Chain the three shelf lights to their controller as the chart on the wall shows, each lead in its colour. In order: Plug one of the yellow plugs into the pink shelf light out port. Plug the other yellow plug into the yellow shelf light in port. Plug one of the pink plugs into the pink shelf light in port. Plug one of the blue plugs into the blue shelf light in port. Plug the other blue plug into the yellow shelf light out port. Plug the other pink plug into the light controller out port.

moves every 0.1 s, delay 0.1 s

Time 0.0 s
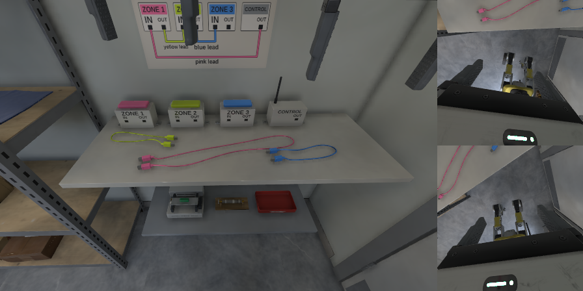C541 R545524304500600500597500475110e592482251 L476514315500600500597500475110e415477280 E514541

hold
B504500500
B514500499
B527500497
B540500496
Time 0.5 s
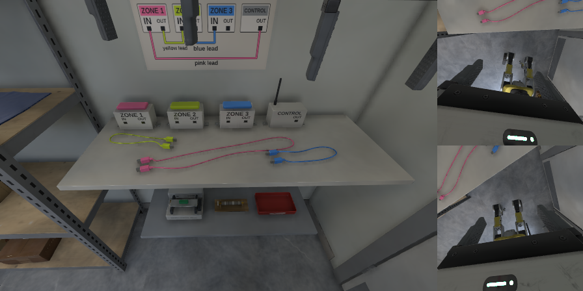C541 R545524304500600500597500475110e592482250 L476514315500600501597500475110e415477279 E514541

B550500495
B558500494
B562499494
B563499494
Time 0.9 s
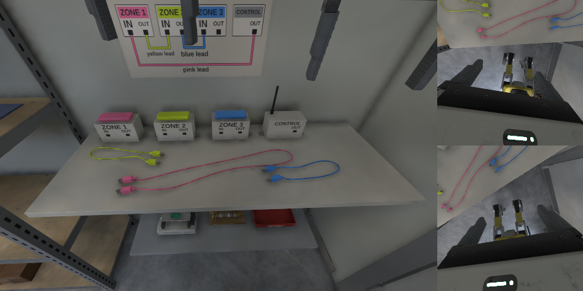C541 R545524304500600500597500475110e592482248 L476514315500600500597500475110e414477277 E514541

B560500494
B555500494
B546500495
B536500497
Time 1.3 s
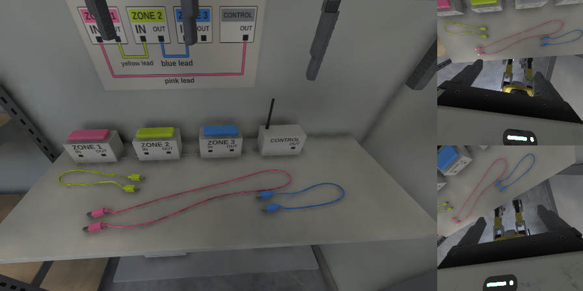C541 R545525304500600500597500475110e592482248 L476514315500600500597500475110e414477277 E514541

B523500498
B510500500
B501500506
B499500519
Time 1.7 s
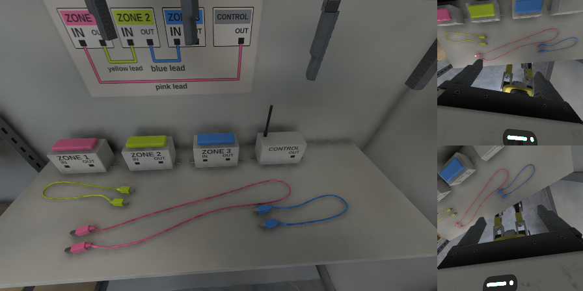C541 R545525304500600500597500475110e592482250 L476514315500600500597500475110e415477280 E514541

B500500535
L499501501 B501500549
R499500501 B500500559
B500500567
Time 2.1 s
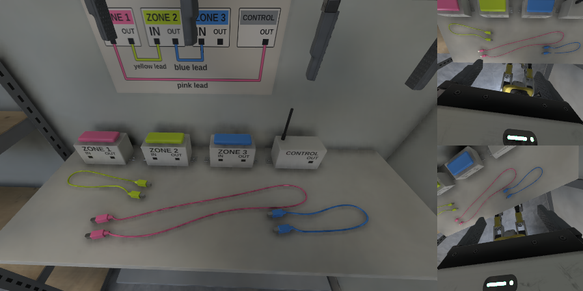C541 R545524304500600500597500475110e593482248 L476514315500600500597500475110e416477282 E514541

R499500500 L499499499 B500500571
B501500572
B501500570
L500500500 B500500565
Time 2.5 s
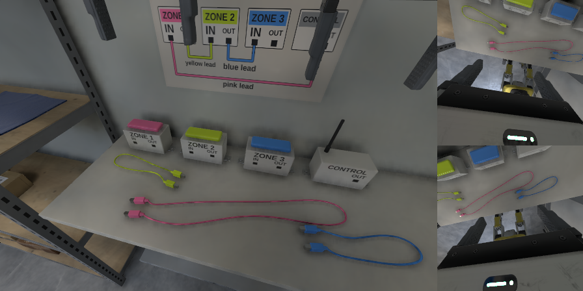C541 R545524304500600500597500475110e593482248 L475514314500600500597500475110e416477282 E514541

B500500555
B500500543
B500500530
R501500500 B500500515
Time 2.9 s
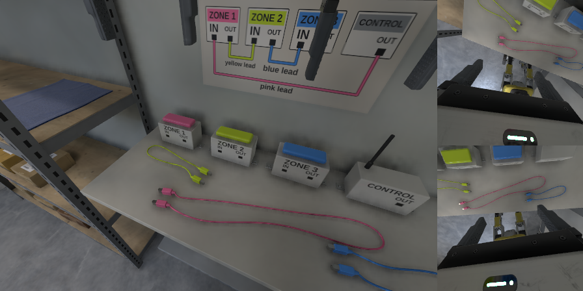C541 R545524304500600500597500475110e593482250 L475514315500600500597500475110e415477281 E514541

R501500499 L502500500
hold
hold
hold
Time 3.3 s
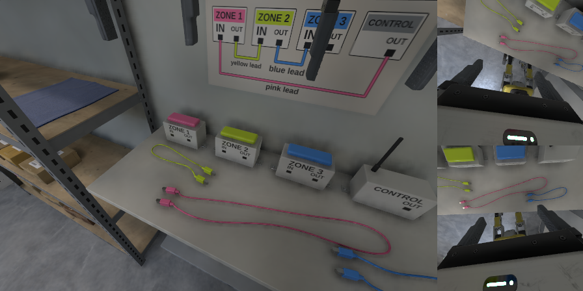C541 R545525304500600500597500475110e592482251 L476514315500600500597500475110e415477280 E514541

hold
E488496
E465489
E441482
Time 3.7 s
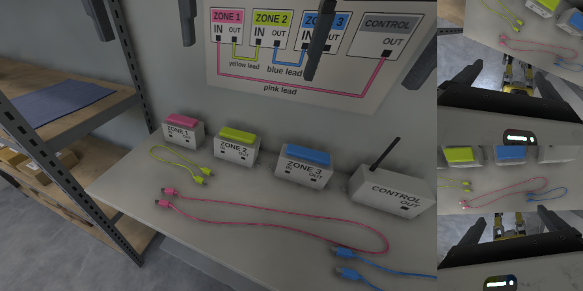C541 R543525305500600500597500477110e592482253 L474515314500600500597500477110e414477278 E513541

E432479
E446484
hold
hold
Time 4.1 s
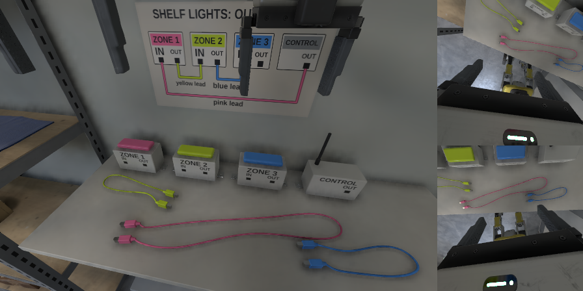C537 R522527313500600500600500502110e582484275 L452516304500600500600500502110e403479255 E498536

hold
hold
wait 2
R488503496497505507460 L497510502499502500460e494508506
R474506491494511514460 L493522504498504500460e487516511
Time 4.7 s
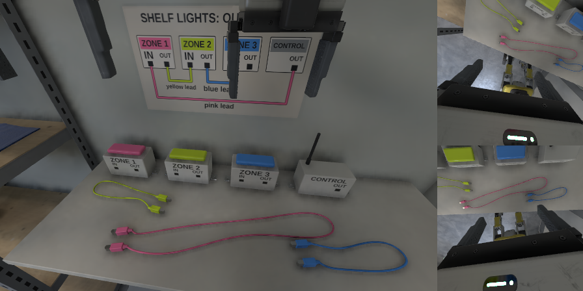C536 R519527313500600500600500505110e581484277 L450517303500600500600500505110e402479252 E497536

R459506486488518521460 L489537507497506499460
R450502482483523527460 L486546508497507499460
R449496481479527528460e508512507 L484552507497507499460
R452489483476528526500e507510505 L484553505498506498500
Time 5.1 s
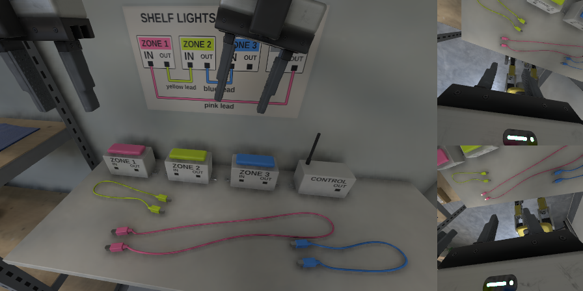C536 R504529308470595488594527478039e583488280 L446531306501600497600499497037e396488257 E497536

R456484486473527523500e506510505 L482553502499505498500
R461480489471526521500 L481552500500504498500
R467476493469525519500 L480551496501503499500
R471474497467525518500 L479550493502502500500
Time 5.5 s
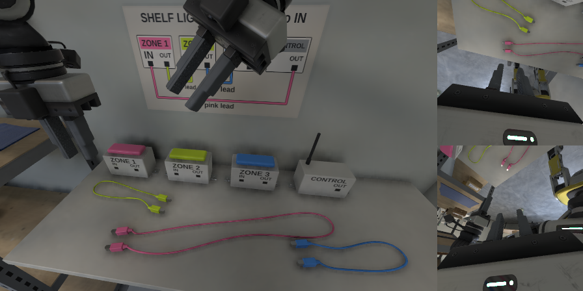C536 R485523302433570476564537432028e585492282 L438554307503600494599497489028e387499258 E497536

R476474502466524517500 L477549490503501501500e476537488
R480474507466523515500 L476545487503500501500e477538484
R484474511464522514500 L479534488503500502500e483528483
R488475514462522514500 L485522491502500502500e489520487
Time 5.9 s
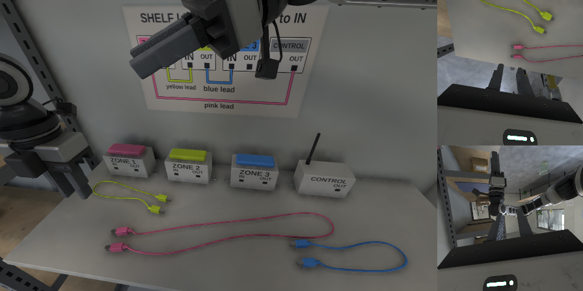C536 R474512302411539477528506404028e588497284 L429575303502600498599498487028e377514252 E497536

R493479519461520513500 L493511495
R495482522461519512500
R498486524462518511500
R501490524463517511500
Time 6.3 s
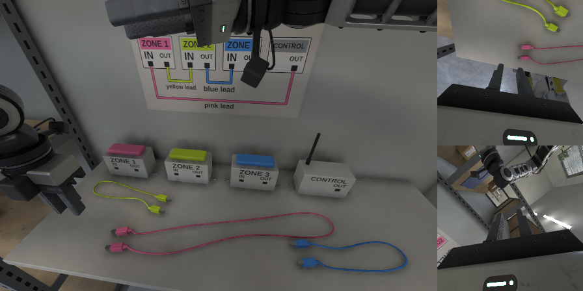C536 R470502310401511492502454411028e590501285 L425581300501600500599499487028e375519249 E497536

R504495526462516511500
R507500529461516511500
R510504530460516511500
R511509530460516510500
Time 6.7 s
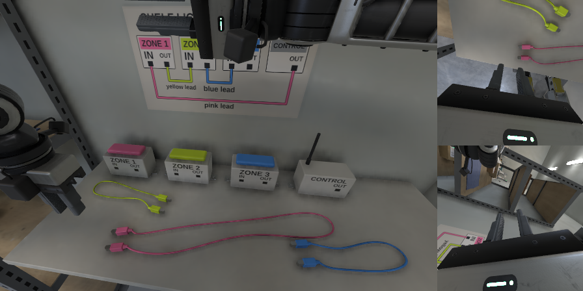C536 R471500321401497515496412452028e593506286 L425581301501600500599499487028e375519249 E497536

R512514528461516510500
R514518526462516510500e505523506
R516524524461516510500
R518529523461517510500
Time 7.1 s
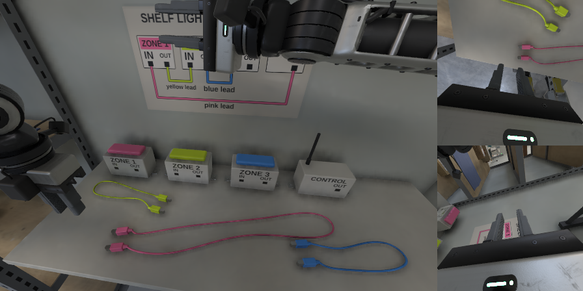C536 R477505333409498540506401509028e595514288 L425581301501600500599499487028e375519249 E497536

R520534520461518510500
R521538516461518509500
R522541511461519508500
R523543506462520508500e505508498
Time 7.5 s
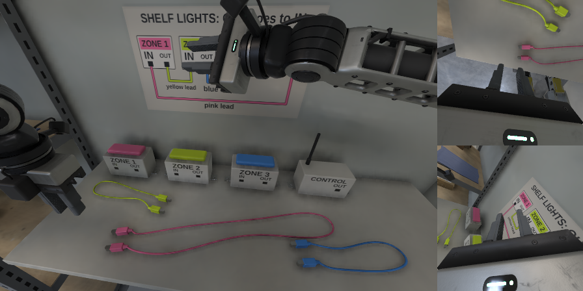C536 R485520342421515559529424558028e597524290 L425581301500600500599499487028e375519249 E497536

R524545501463521507500
R525547496463521506500 L500500500
R527549489463522505500
R529551483462524503500
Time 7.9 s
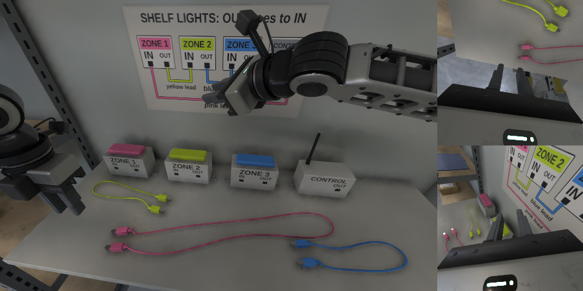C536 R496539342437543565556468576028e599528289 L425581301501600500599499487028e375519249 E497536

R531550476463526501500e506501496
R531548470464526500500e504499496
R532543466467525498500
R532539464469524495500
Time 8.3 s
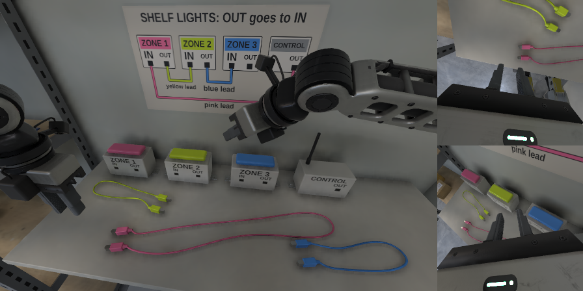C536 R509560333457574552583508556028e602529287 L425581301501600500599499487028e375519249 E497536

R532534461471524493500
R533529457472523491500
R534524455474523489500
R533519455476521488500e503496496
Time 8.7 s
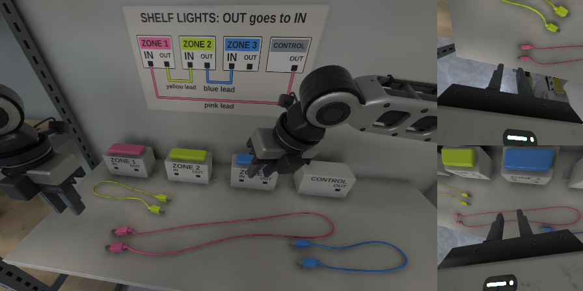C536 R523575316480594526597516517028e604531285 L425581301501600500599499487028e375519249 E497536

R527512464482517489500e502497497
R519506475488511491500e503498498
R510503487493505495500
hold
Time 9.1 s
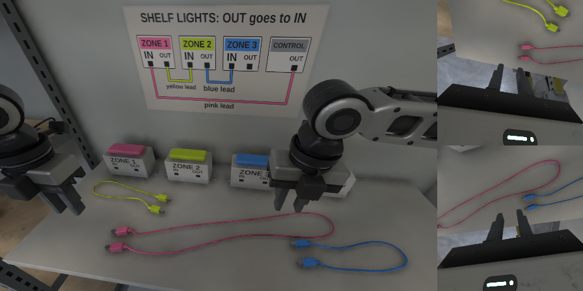C536 R534581300498600502599502489028e606530283 L425581301501600500599499487028e375519249 E497536

R500500500
hold
L501501500500501501500
L504504503501507502500
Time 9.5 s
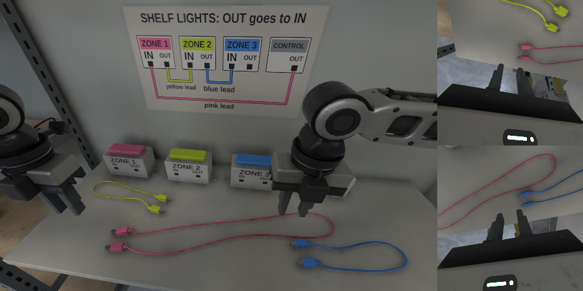C536 R535581299500600500599500488028e606530283 L425581301500600500599500487028e375519249 E497536

L508507506501515504500
L515513510502526506500
L520518513504536508500e518490530
L523520515506541509500e518494530
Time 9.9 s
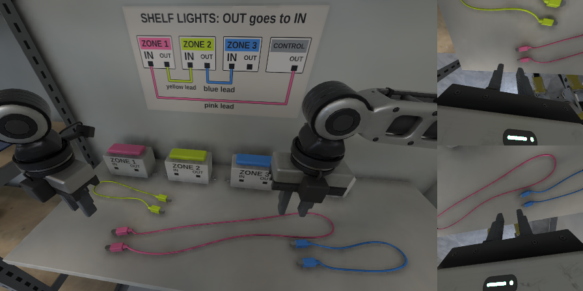C536 R535581299500600500599500488028e606530283 L430585304493600503591507459028e378517255 E497536

L524520515507542508500e517498527
L524521515508542507500e515501523
L524520516509542506500e511502518
L524520515510542504500e506511513
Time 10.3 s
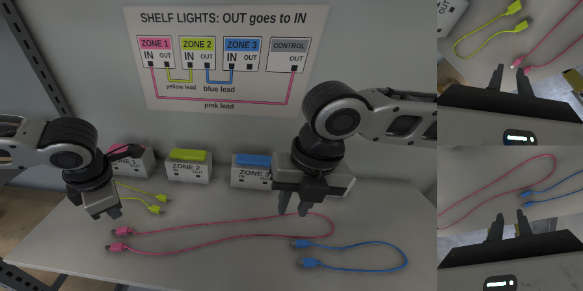C536 R535581299500600500599500488028e606530283 L440594310488597520548523415028e385515267 E497536

L524520515511542502500e501520508
L522518514510539500500
L519516512509534499500
L513511509507524499500
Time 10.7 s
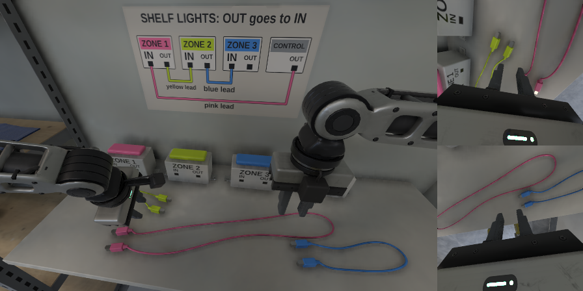C536 R535581299500600500599500488028e606530283 L450602316503593537492537407028e387522272 E497536

L508507506504514499500e496510498
L503503503502506499500
hold
hold
